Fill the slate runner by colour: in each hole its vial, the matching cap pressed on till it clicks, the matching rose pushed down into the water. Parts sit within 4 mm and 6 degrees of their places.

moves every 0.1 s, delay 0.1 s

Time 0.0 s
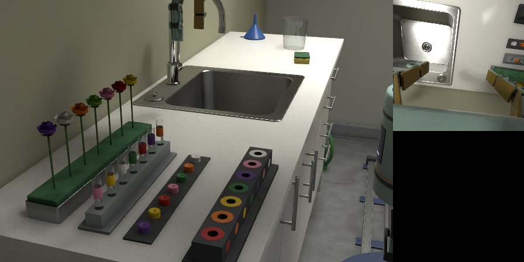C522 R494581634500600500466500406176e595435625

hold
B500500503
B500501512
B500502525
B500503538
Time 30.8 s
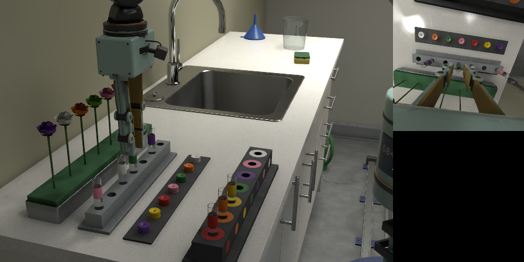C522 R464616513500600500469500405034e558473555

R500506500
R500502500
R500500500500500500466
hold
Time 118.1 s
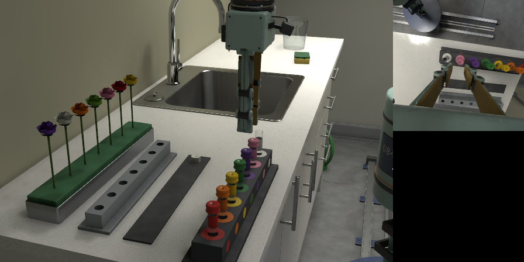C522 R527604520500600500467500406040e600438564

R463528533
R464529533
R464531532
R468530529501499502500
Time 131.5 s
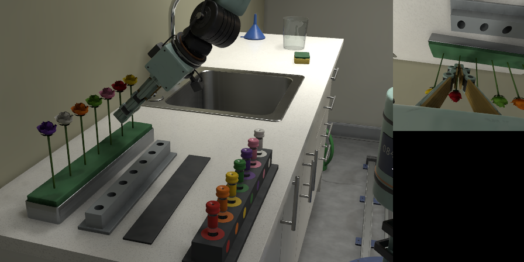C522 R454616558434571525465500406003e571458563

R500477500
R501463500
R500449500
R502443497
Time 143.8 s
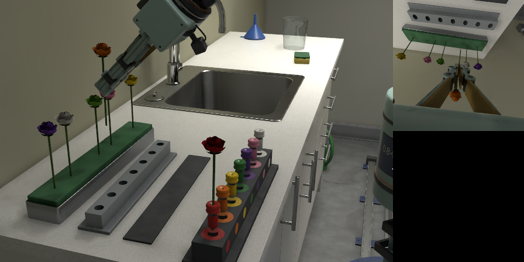C522 R457580501433570524466500406002e590453541

R547505466
R547505465500500498500
R546506465500500498500
R547506465
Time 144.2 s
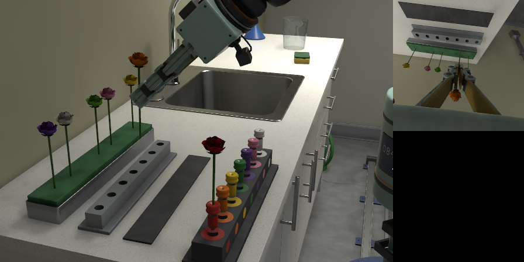C522 R476581487432570524466500406002e600451534

R547506465
R547505465
R546506465
R544508467
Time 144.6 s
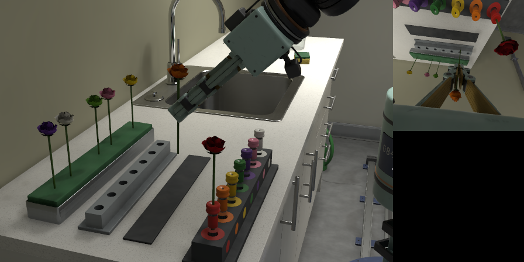C522 R496583472433570524466500406002e609451526

R539509470500499499500
R529509479
R518509487
R508509494
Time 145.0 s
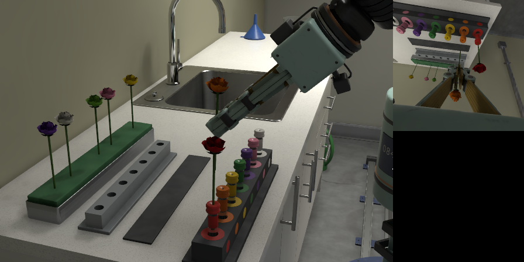C522 R512585460432570524467500406002e617452519

R503507497
R501504499
hold
hold
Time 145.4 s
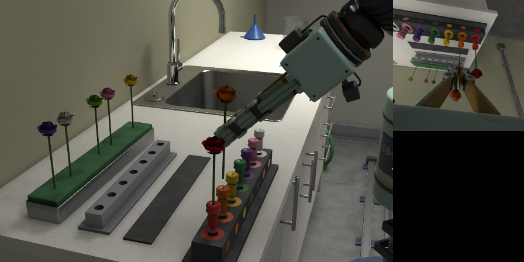C522 R514588459433570523467500406002e618453517

hold
R499502500
R499505501
R500509501
R500513500
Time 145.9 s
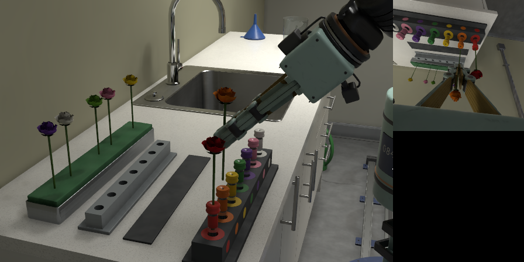C522 R514589459433571523467500406002e617454516

R500516500
R500519500
R500523500
R500528500
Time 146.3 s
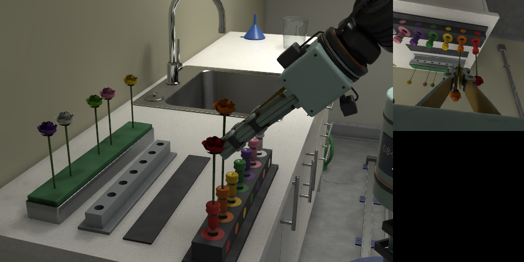C522 R514595459433570523467500406002e616456514

R499526500
R500520500
R501512500
R500506501500500499516
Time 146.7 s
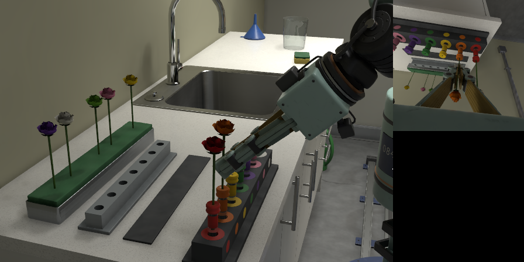C522 R514605459433570524467500406002e613461510

hold
hold
hold
hold
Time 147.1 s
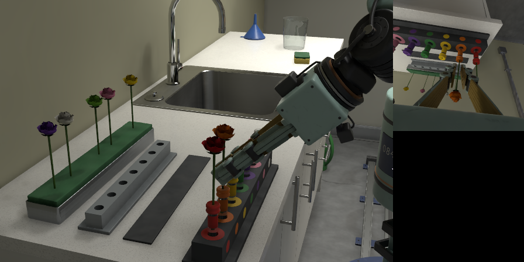C522 R514606459433571524467500406021e613461509

hold
hold
hold
R507493497
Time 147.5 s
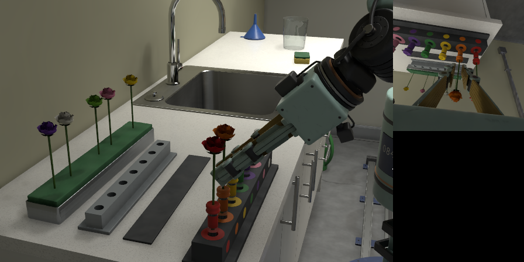C522 R514606459433571524467500406022e613461509

R516484494
R526471491
R530463490
R527455491
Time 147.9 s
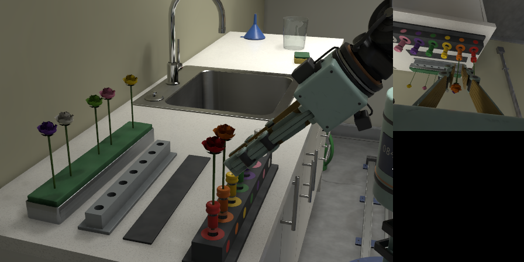C522 R521598456433571523467500405022e618458511

R518451495
R504455507
R493463520
R483479534
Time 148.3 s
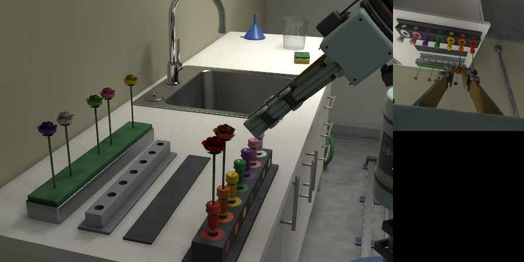C522 R527579457433571523467500405022e626448519

R477494545
R475506550
R476510551
R477512550
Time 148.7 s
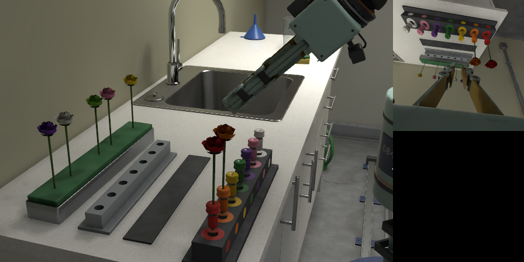C522 R518577475433571523467500405022e624442530

R476512550
R476511550500501500500
R476512550
R476512550501501500500
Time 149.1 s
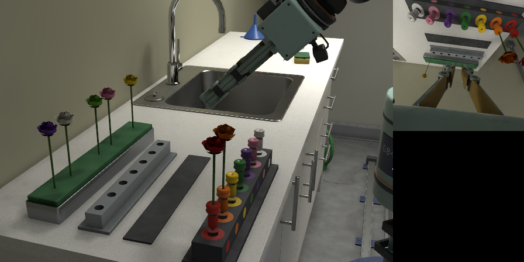C522 R508582496433571523467499406022e618439540

R476512550
R477511550
R477511550
R476511550
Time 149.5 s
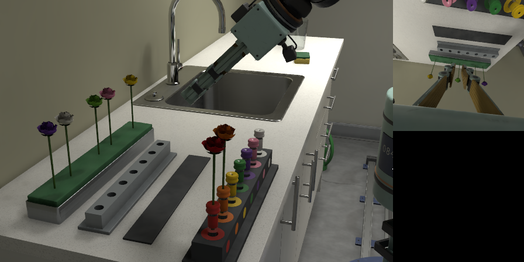C522 R498587517434571523467500406022e612438549

R476512550
R476512550500501500500
R476511550500502501500
R476512550
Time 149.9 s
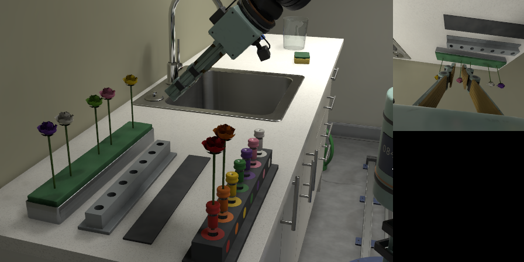C522 R488592537434571523466500406022e604438558

R475514548
R473516547
R472519544
R472521537
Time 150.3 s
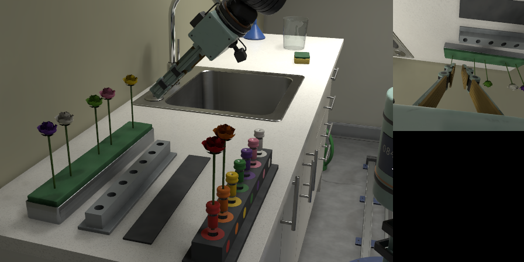C522 R478598558434571524465500406022e595440566

R473521529
R479518518
R485513509
R492508503
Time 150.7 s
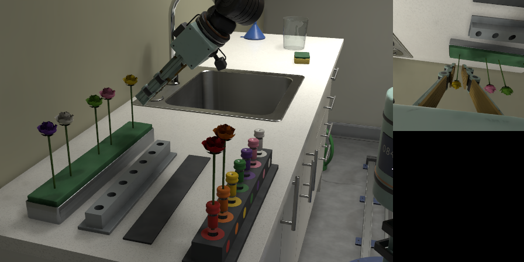C522 R468607569434571524465500406022e583446571

R495505501
hold
R499501500
hold
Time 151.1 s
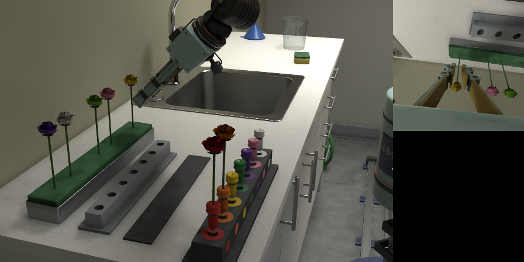C522 R466608569434571524465500406022e580448571

hold
R493508502
R486515504
R483518505
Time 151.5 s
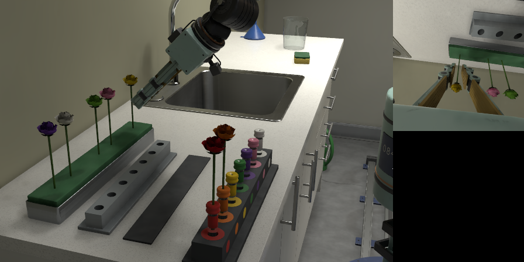C522 R465610570434571525465500406022e579449571

R487512504
R493507503
R495505501
hold
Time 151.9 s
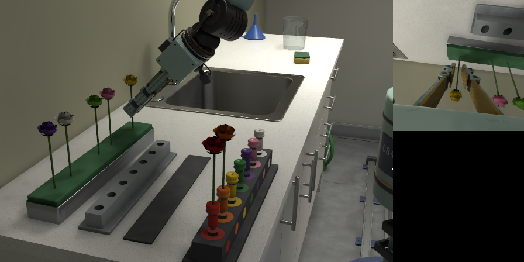C522 R460616572434571525465500406022e572454571

hold
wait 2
R500500500500500500478
hold
hold
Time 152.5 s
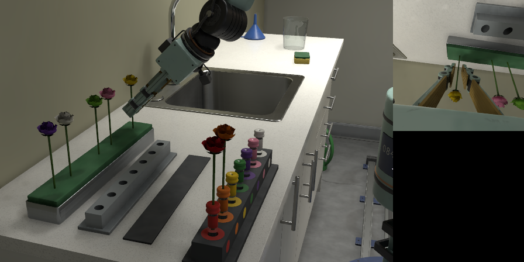C522 R459616571434571525465500406022e572454571

hold
hold
hold
R500494500
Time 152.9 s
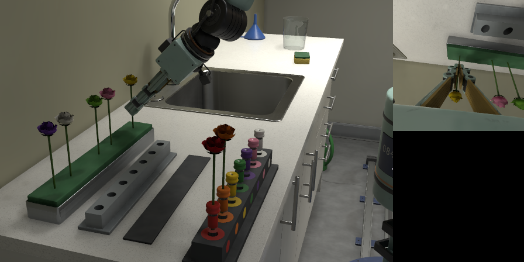C522 R459616571434571525465500406003e572454571

R500484500
R500471500
R501461498
R506457490
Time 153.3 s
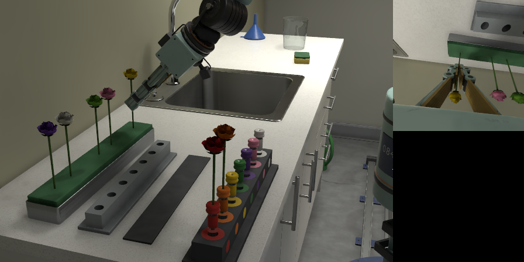C522 R459610571434571525465500406003e576451572

R516460476
R522475464
R526486457
R527493454501500500500
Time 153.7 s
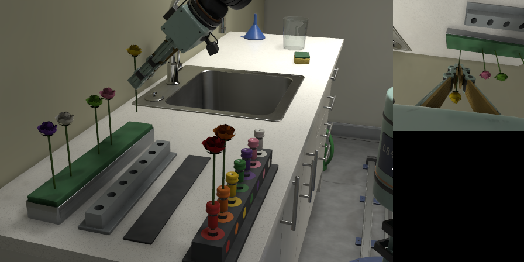C522 R465594563434571524466499406002e589442571

R529495452
R530495451
R529497452
R529497452
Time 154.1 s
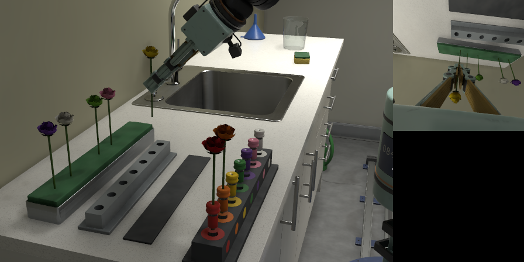C522 R476592543433570525465500406002e597441561

R529496452
R528497452
R529497453500499499500
R529497452
